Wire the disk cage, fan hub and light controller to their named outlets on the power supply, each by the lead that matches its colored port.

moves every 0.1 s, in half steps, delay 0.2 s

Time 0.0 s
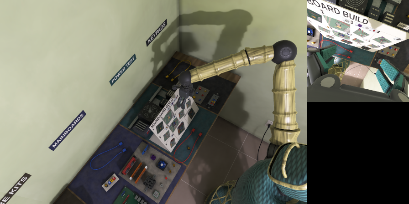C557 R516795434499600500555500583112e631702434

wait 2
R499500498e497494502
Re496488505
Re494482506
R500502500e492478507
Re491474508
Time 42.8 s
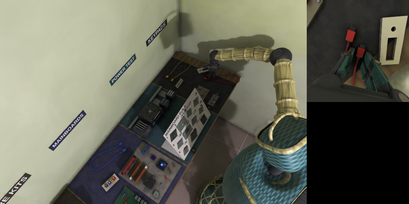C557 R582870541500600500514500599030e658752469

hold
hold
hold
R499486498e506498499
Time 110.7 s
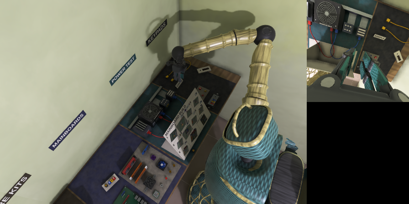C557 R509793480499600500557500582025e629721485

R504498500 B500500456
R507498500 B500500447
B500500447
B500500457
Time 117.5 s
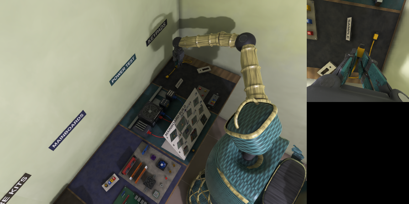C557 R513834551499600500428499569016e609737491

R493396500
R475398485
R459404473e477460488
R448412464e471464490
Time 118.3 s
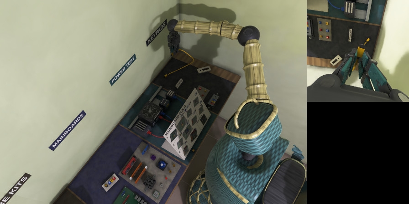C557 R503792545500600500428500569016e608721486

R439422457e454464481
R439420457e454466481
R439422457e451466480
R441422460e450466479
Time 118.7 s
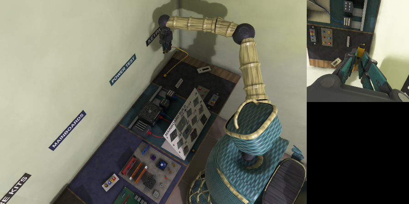C557 R488773534500600500428500569016e596711481

R447420462502500499500e453468477
R458418469
R468418477
R480428486
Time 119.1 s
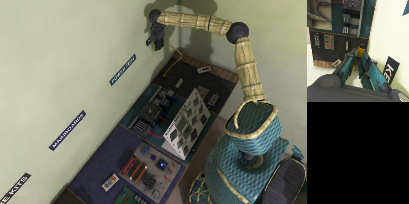C557 R477758527500600500428500569016e588705478

R490440492
R496456498
R499470498
R500486500
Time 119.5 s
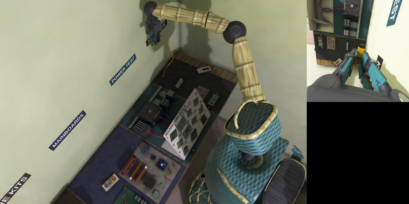C557 R474742524500600500428500569016e581698472

R500494500
hold
hold
hold
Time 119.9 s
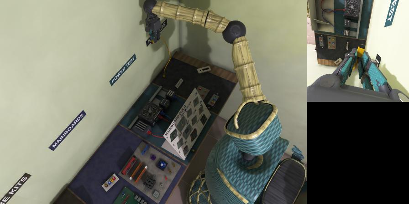C557 R474740524500600500428500569016e581698471

hold
hold
R499500498
hold
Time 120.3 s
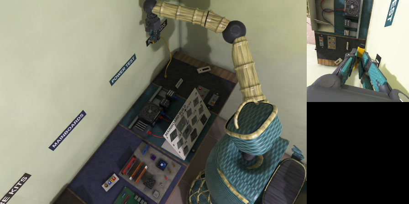C557 R474740524500600500428500569016e581698471

R499490498e499504503
R499476498
R500458496500502500500
R501438490500504500500
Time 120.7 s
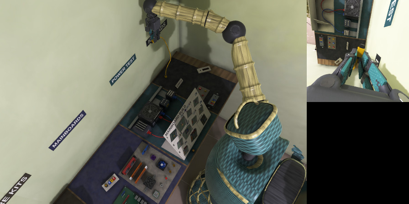C557 R474738525500600500428500569016e580698472

R501424483500506500500
R500418477502508499500
R501422471502512499500e490472476
R504432463500516500500e498474480
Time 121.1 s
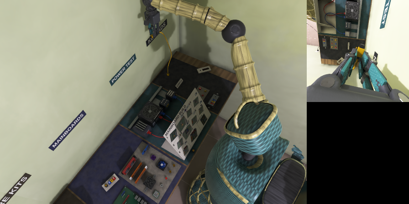C557 R474722522500600500431499572016e578692467

R505450457499520498500
R507470449499524498500
R505486441500526500500
R506494436500530500500
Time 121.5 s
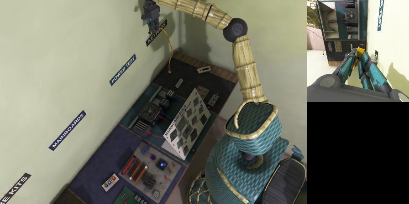C557 R475711512500600500443500582016e580686462

R509498429500532500500
R509498425500534500500e536476486
R509498422499536498500
R508498423497536499500
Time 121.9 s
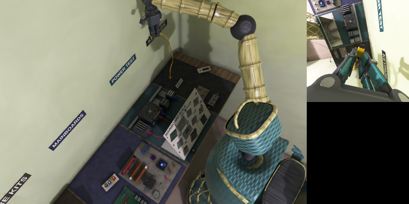C557 R477711497500600501464499593016e588680459

R506498424498534501500
R506498429500532500500
R509504437500530500500
R506512443498528501500e520486486
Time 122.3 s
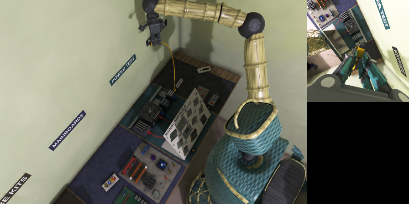C557 R478711481500600501490499600016e593673453

R505530453497522499500e518494494
R506550459499518498500e515496498
R505566465500516500500e515500502
R503574470500514500500e511506507
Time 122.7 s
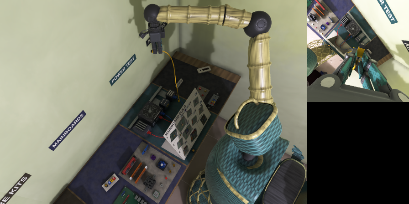C557 R480718470500600501509499600016e598671451

R501576478498510501500
R500572488498506501500
R501558495
R501540497
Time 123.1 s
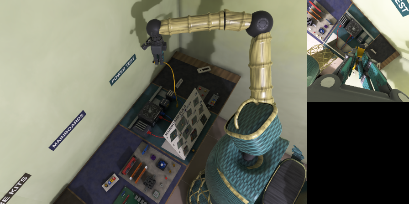C557 R480732465500600500516500599016e599672452

R501520497
hold
hold
hold
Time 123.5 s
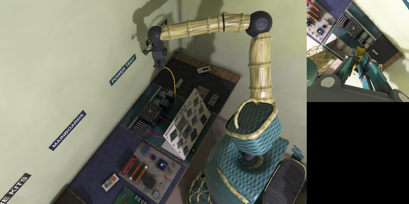C557 R480740465500600500517500599016e599673454

hold
hold
hold
R498518497
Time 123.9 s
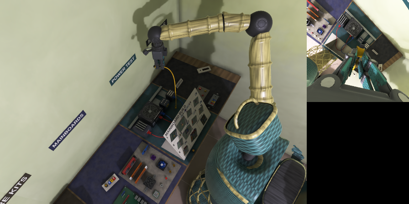C557 R480740465500600500517500599016e599673454

R498542492500502500500e494510510
R494566482500506500500e491512512
R494582474500508500500e485510509
R491590466500510500500e478508506
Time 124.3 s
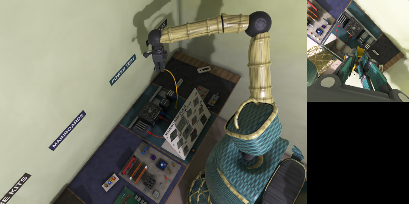C557 R480749463500600500519500598016e598675455

R490592460500512500500e472508503
R489594458500512500500e466506502
R489596458500512500500e462506502
R489596458500512500500e457508502
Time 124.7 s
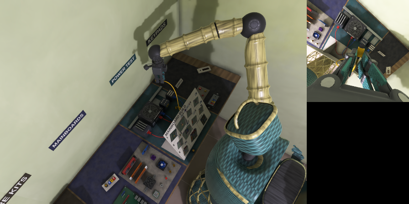C557 R478767456500600500526500597016e594676456

R492594458498512501500e453510500
R489594458498514501500e450510497
R489594458501514502500e443512494
R490594460501512502500
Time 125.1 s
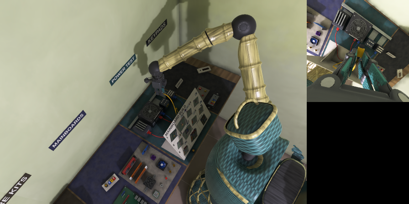C557 R475788447500600500535500594016e584678456

R489594458500512500500
R490596460500512500500e429518491
R492596458500512500500e429524491
R494596462498510501500e427524487
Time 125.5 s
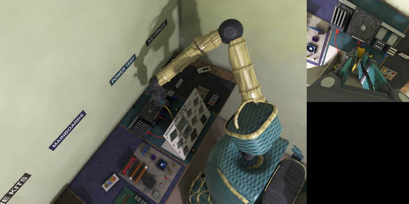C557 R473810438500600501544499590016e569680454

R495596464498510501500e423526483
R496598465501510502500e421530482
R499598468501508502500
R501594471500506500500
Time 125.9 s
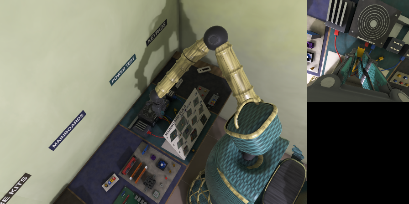C557 R471835429500600500552500585016e548688450

R505588476500506500500e431538478
R505576481
R505560485500504500500
R503542489
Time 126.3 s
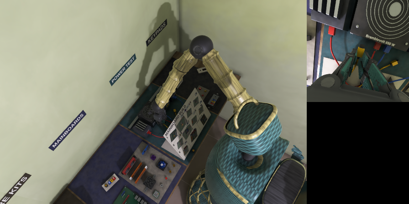C557 R471853424500600500556500583016e535694446

R502528492
R501514495
hold
hold
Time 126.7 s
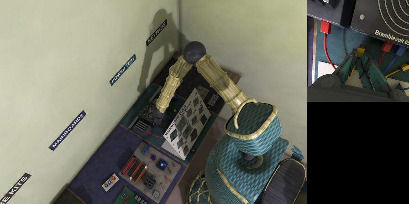C557 R472862422500600500557500582016e526699442

hold
hold
R493498500
R484498500
R481498500500498500500
